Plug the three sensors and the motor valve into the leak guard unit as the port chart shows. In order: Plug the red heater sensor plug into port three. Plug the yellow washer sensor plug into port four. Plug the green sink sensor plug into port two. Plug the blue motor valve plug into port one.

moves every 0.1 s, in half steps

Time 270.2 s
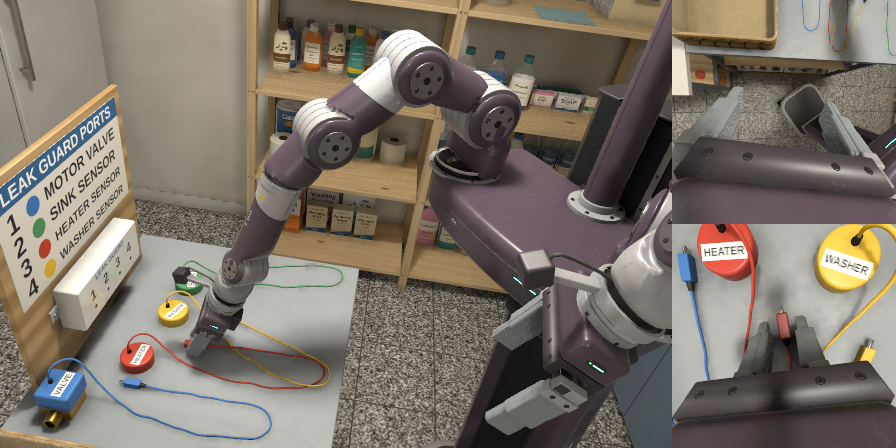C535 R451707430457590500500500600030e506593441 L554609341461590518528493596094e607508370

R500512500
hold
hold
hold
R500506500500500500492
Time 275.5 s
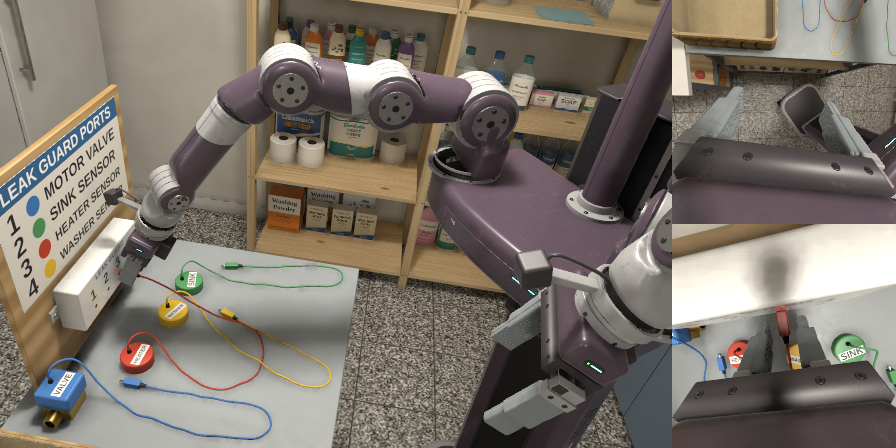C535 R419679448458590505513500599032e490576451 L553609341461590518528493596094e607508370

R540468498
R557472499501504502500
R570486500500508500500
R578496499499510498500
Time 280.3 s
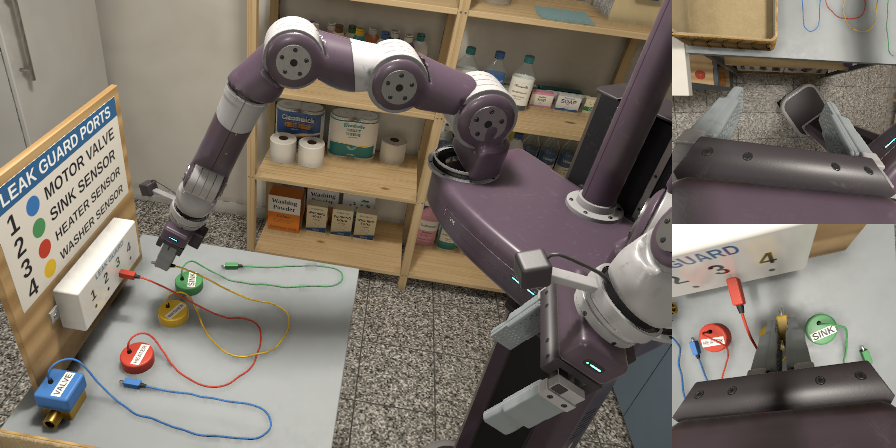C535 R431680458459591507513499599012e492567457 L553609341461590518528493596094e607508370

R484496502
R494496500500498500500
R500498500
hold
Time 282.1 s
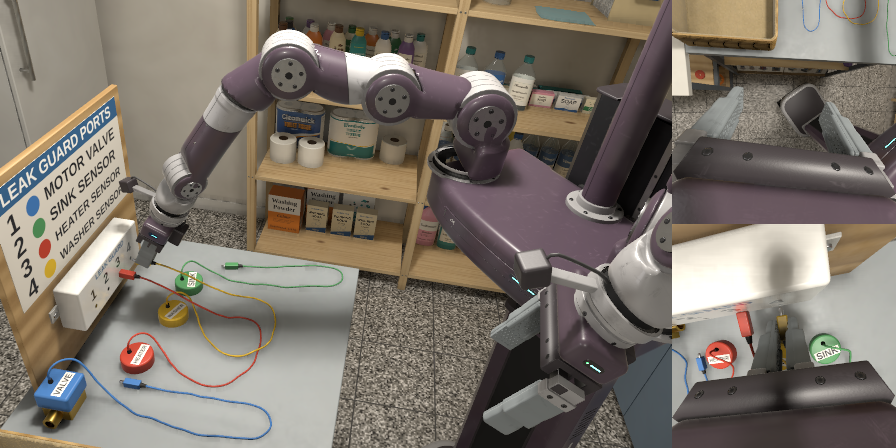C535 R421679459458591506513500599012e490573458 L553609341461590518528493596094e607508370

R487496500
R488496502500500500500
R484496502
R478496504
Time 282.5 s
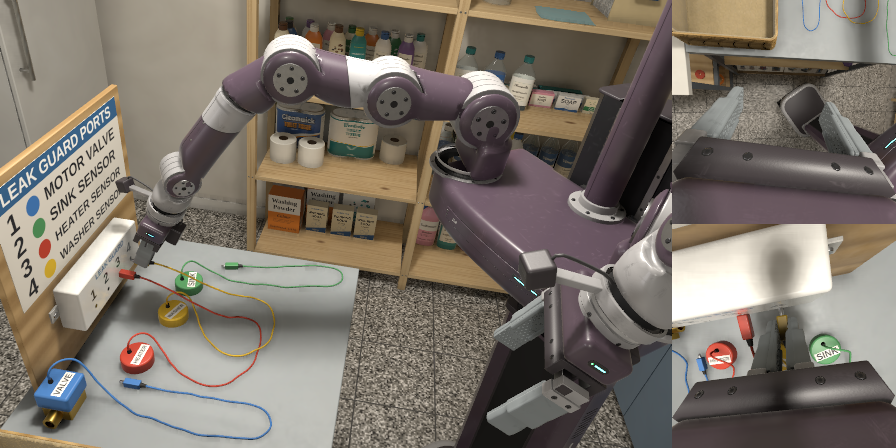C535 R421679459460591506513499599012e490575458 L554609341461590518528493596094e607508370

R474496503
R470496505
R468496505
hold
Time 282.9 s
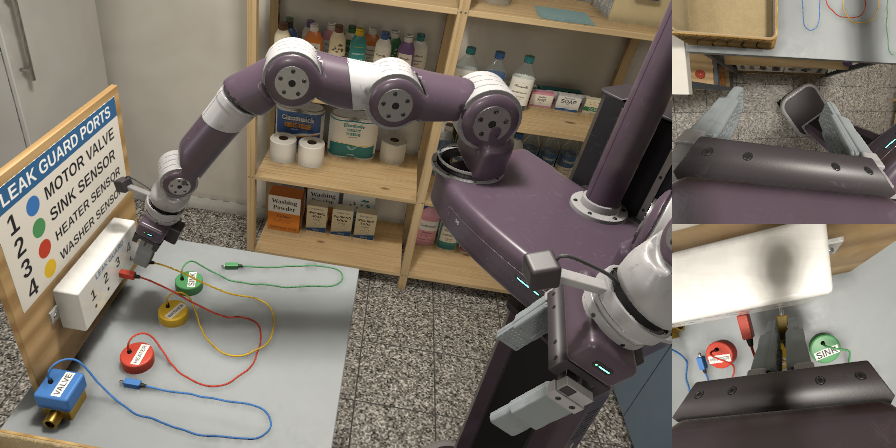C535 R421679459462592506513499599012e490577458 L555609341460590518528493596094e607508370

hold
R482496502
R494496500
R496494499
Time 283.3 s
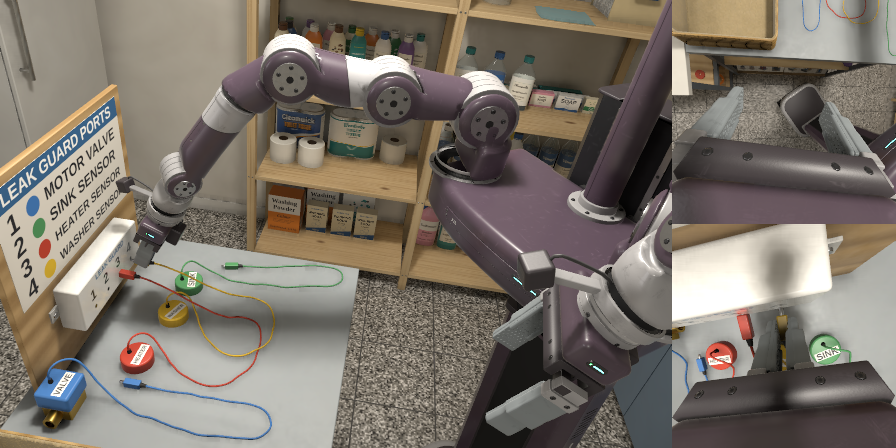C535 R421679459459591506513500599012e490575458 L554609341461590518528493596094e607508370

hold
R494490502
hold
R488490502
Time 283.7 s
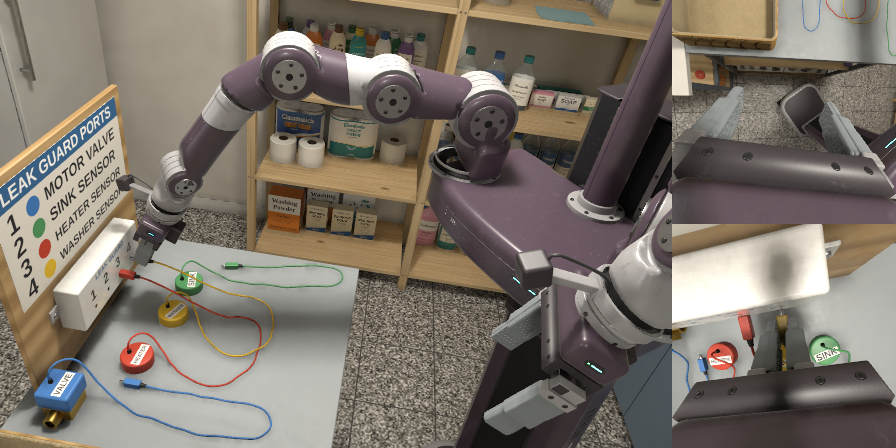C535 R420679459459591506513500599012e490574458 L554609341461590518528493596094e606508370

R484496502
R479496501
R475496502
hold
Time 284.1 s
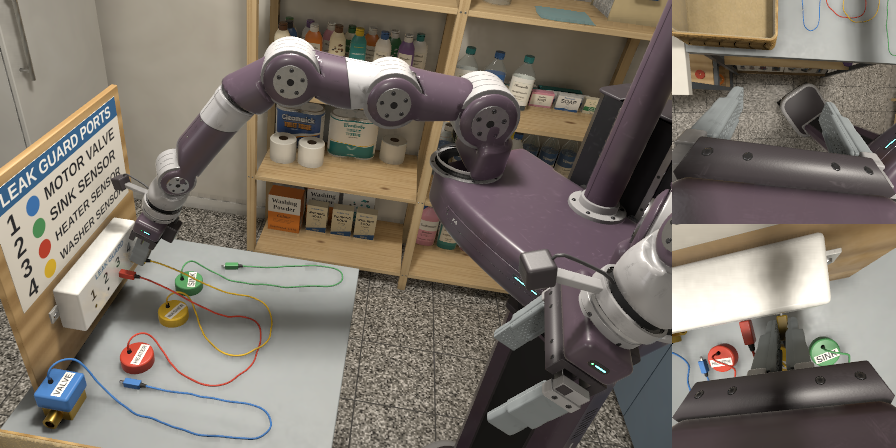C535 R419678459460591506513499599012e490576458 L554609341461590518528493596094e607508370

hold
R485496501
hold
R487496500
R494496500
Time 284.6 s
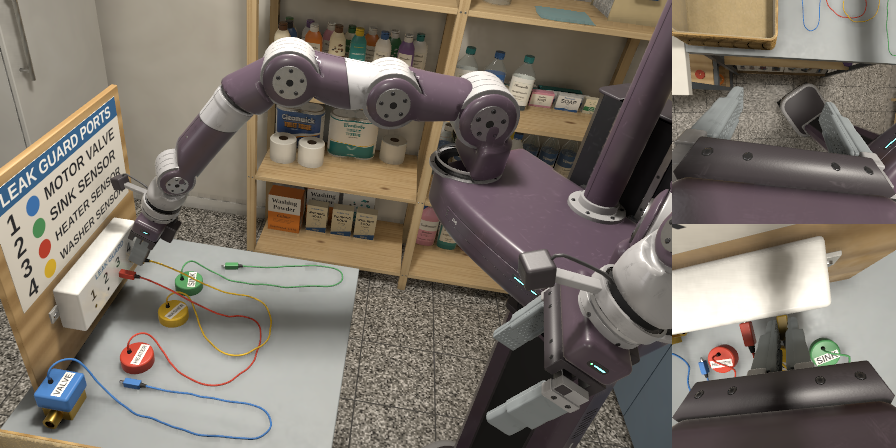C535 R419678459460591506513500599012e490576459 L554609341461590518528493596094e607508370

R499498498
R504498499
R508498497
hold
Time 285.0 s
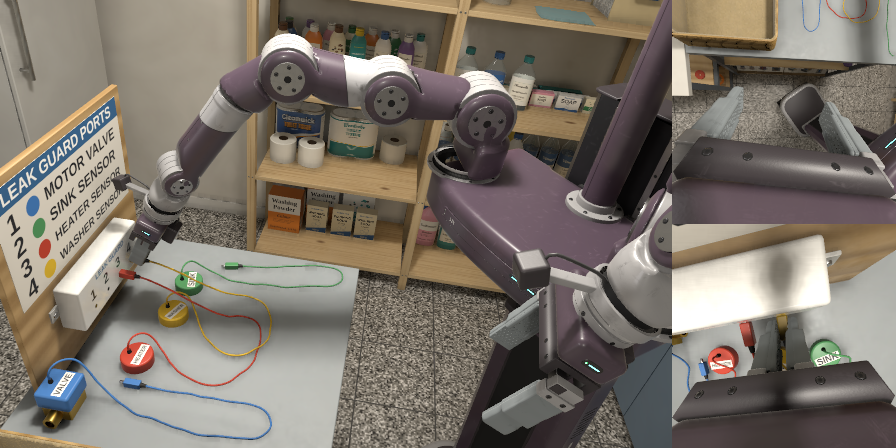C535 R419679459458591506513500599012e490575458 L553609341461590518528493596094e606508370

hold
hold
R508498499500500500520
hold
hold
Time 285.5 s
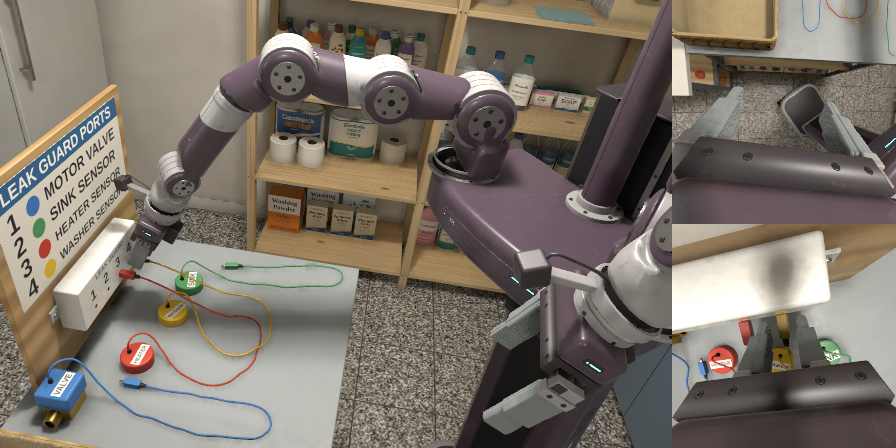C535 R419679459458590506513500599032e490574458 L553609341461590518528493596094e607508370

R504496499
R511488500
R526474501
R541468509
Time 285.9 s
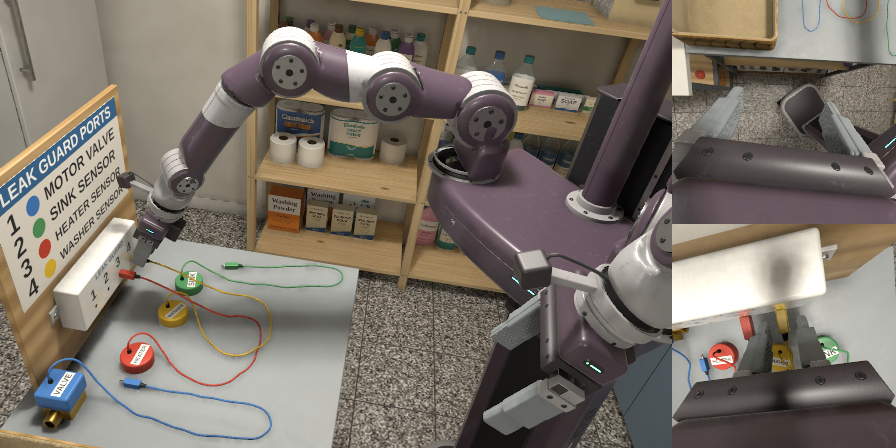C535 R420677459458590506513500599032e491570458 L553609341461590518528493596094e607508370

R550478520500498500500
R554488527500496500500
R558496530500496500500e525478521 Le499498498
R560504538500494500500e542494527 Le499496498
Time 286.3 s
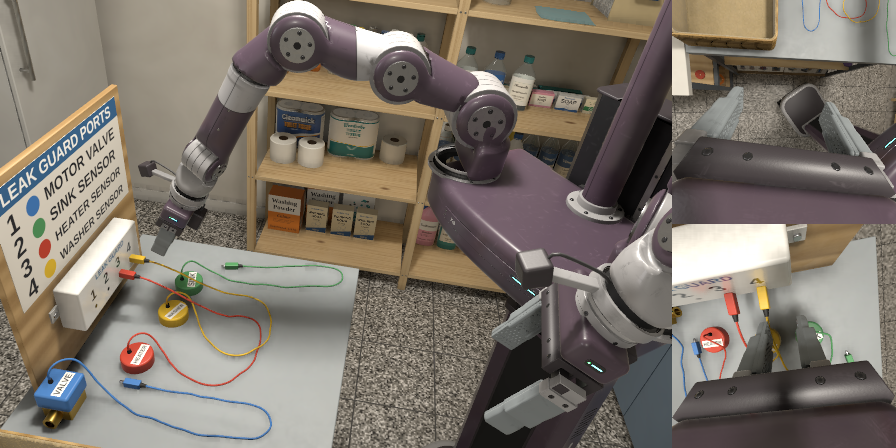C535 R431673464457590505511500599032e494563462 L554609341461590518528493596094e607508370

R569510543499492498500
R571512551499490498500
R579518559499488498500
R585526565499486498500
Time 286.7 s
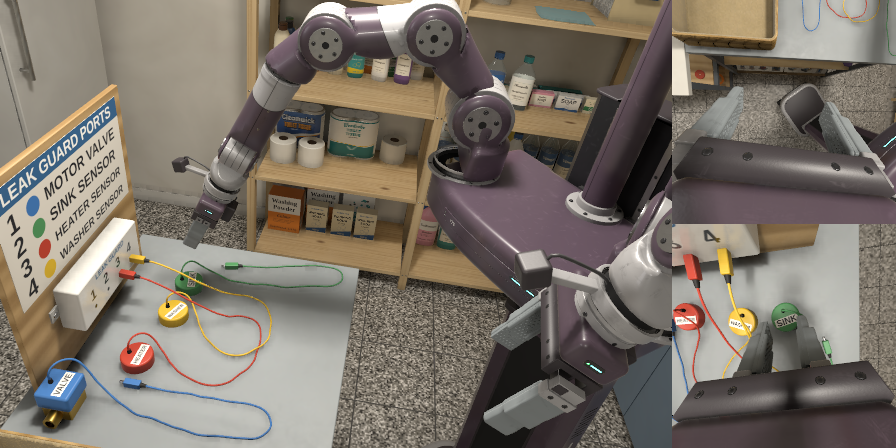C535 R445675475457590501504500600032e506564470 L554609341461590518528493596094e606508370

R584538563499486498500
R576550558501486497500
R562564548502486499500
R547568536500490500500
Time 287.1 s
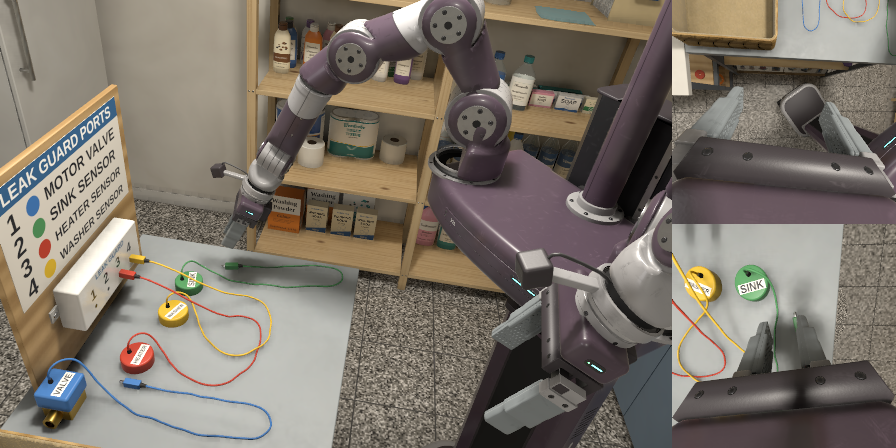C535 R460686487458591497493500600032e518574479 L554609341461590518528493596094e606508370

R532558523500494500500
R517540513
R508518505
R504504501500500500500
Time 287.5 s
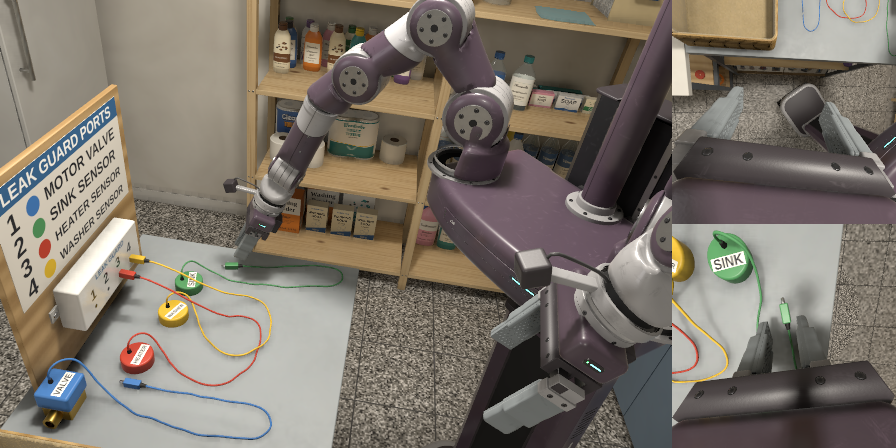C535 R464695491458591495490501599032e521582482 L553609341461590518528493596094e606508370

hold
hold
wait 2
R500498500
R499498498
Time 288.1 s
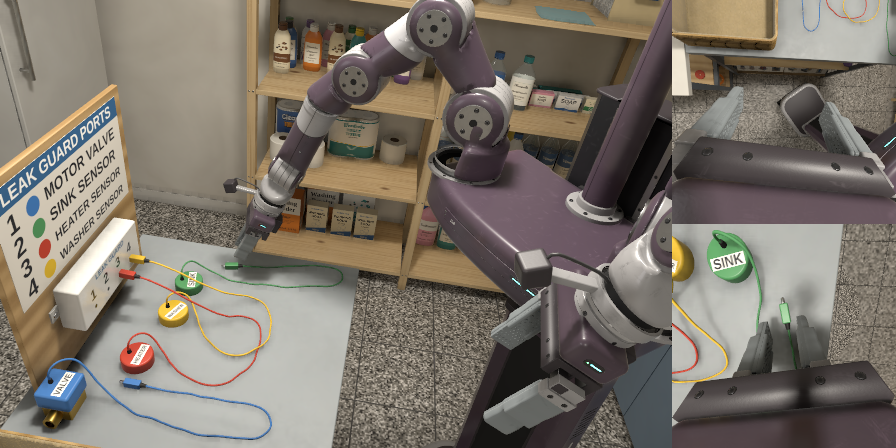C535 R464695491458591495490501599032e520582482 L553609341461590518528493596094e606508370

hold
hold
R494516502501498502500
R488536502501496502500
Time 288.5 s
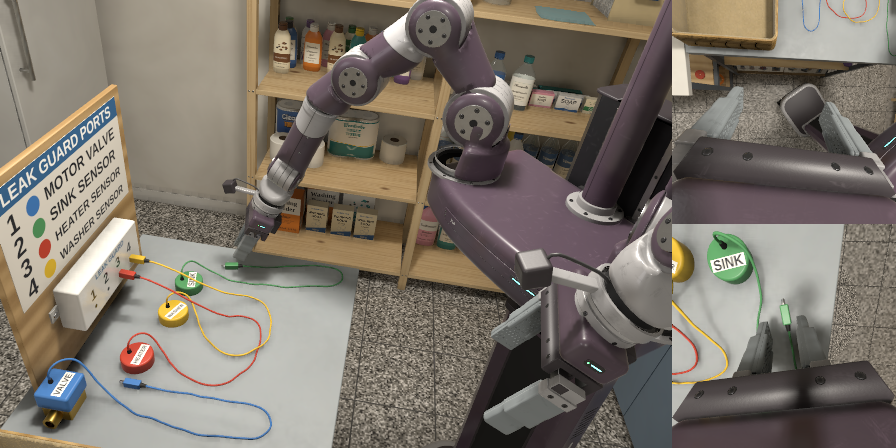C535 R464696491458591495490500599032e520584482 L553609341461590518528493596094e606508370

R485542501
R485534499500498500500
R491524499
R499516498503498501500
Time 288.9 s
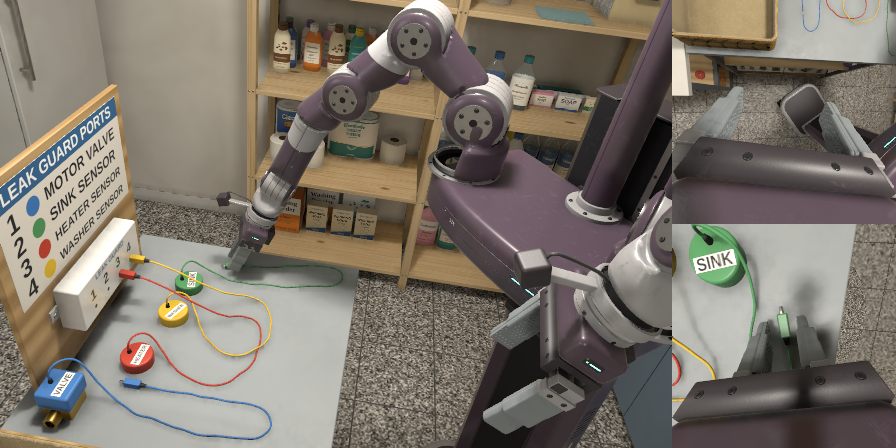C535 R460705491458591494488501599032e517592482 L553609341461590518528493596094e606508370

R502508499
R504506499
R502504499
R502504499
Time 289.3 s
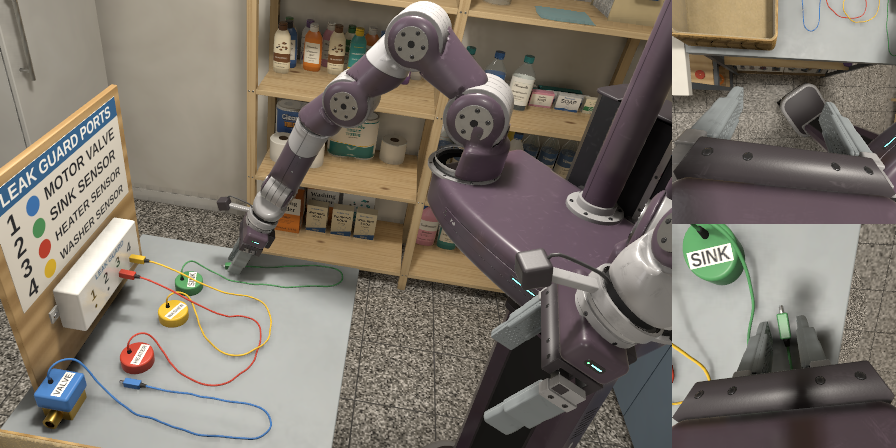C535 R460706491458591495487499599032e517594482 L554609341461590518528493596094e606508370

hold
hold
hold
R502500499500500500490
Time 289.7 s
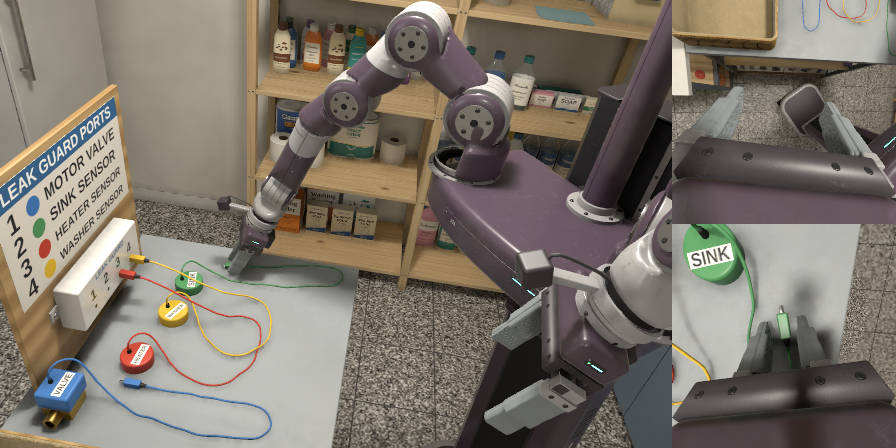C535 R460706491458591495487500599032e517594482 L554609341461590518528493596094e606508370

R502498499500500500468
R499496503
hold
hold
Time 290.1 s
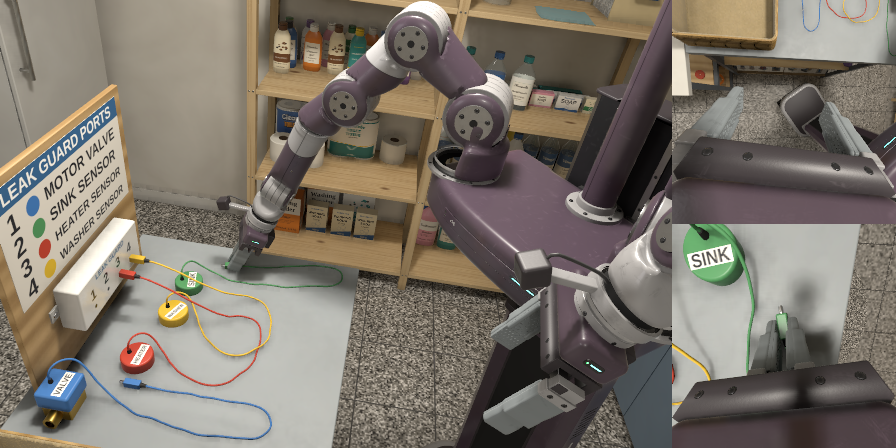C535 R460706491458591495487500599012e517594482 L553609341461590518528493596094e606508370

R504494499
R502474495
R501450491
R501424485
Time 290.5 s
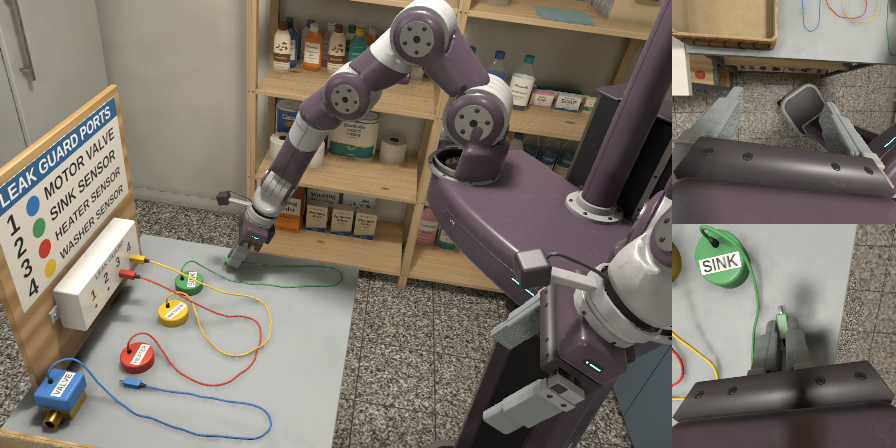C535 R460701490458590495487499599012e518589481 L553609341461590518528493596094e606508370

R499404479
R493398469499502498500
R486404454497506499500
R473424435497508499500
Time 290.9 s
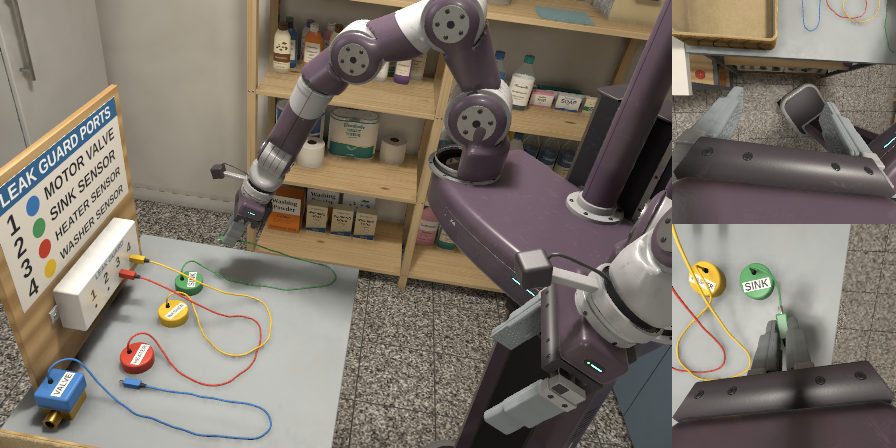C535 R459683485457590496488499599012e518570477 L554609341461590518528493596094e606508370

R462446418499510498500
R454472408499512498500
R449488406500514500500
R448494404498514501500
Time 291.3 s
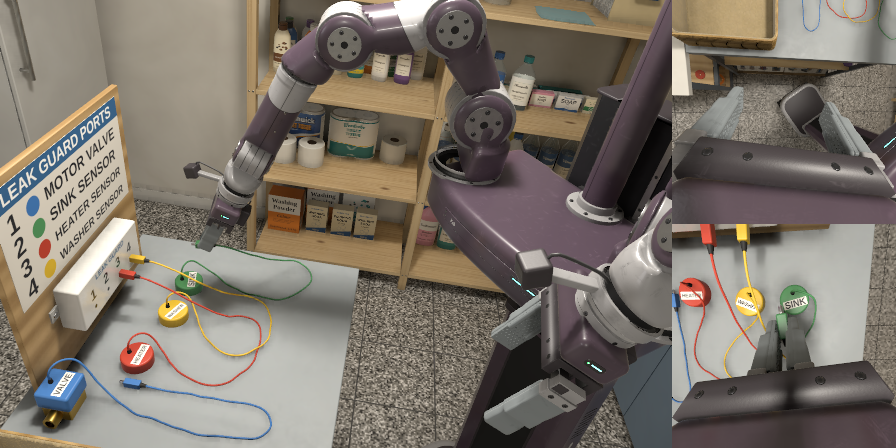C535 R448674465458591500499499600012e510562464 L553609341461590518528493596094e606508370

R448494404498514501500
R446496404498512501500
R445498407499512503500
R442506415499510503500
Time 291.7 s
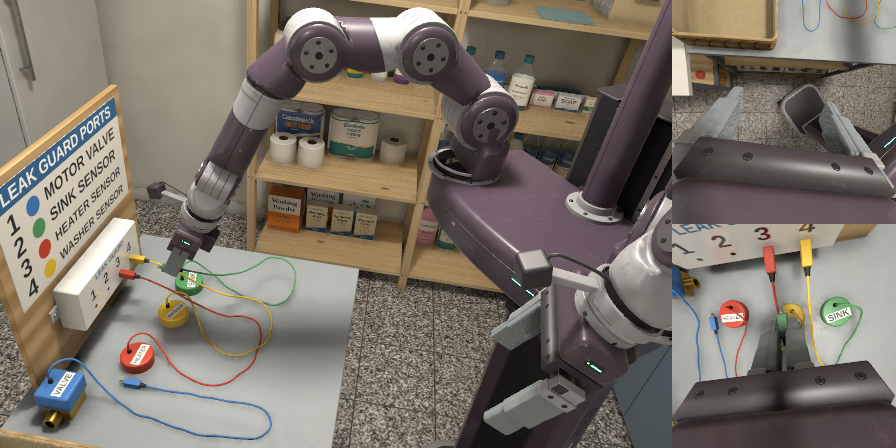C535 R437674445458591503509500600012e499563450 L553609341461590518528493596094e606508370

R442516427501508502500
R453524457501506502500
R464522483499502503500
R478512499
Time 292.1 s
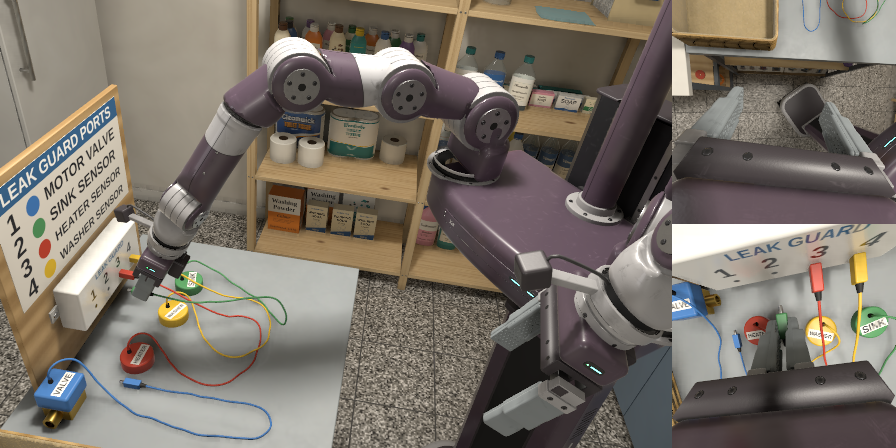C535 R428678435459591506513500599012e493572443 L553609341461590518528493596094e607507370

hold
hold
R503498501
hold
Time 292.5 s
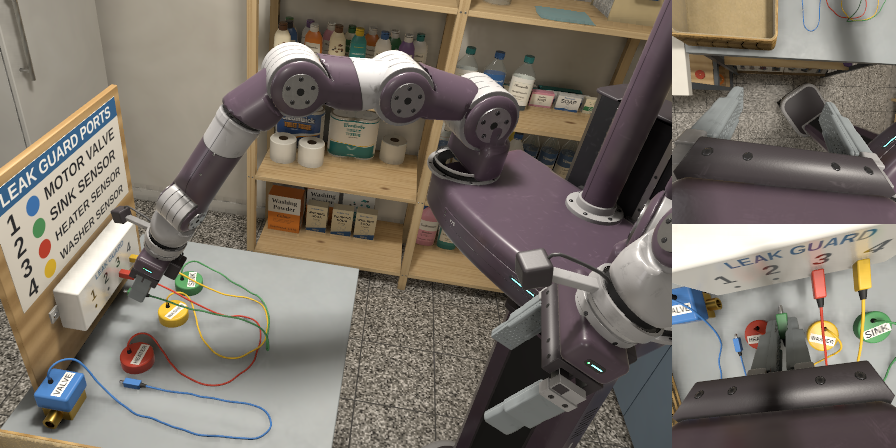C535 R426679435458590505513500599012e493573443 L554609341461590518528493596094e607508370

hold
hold
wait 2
R503498503
hold
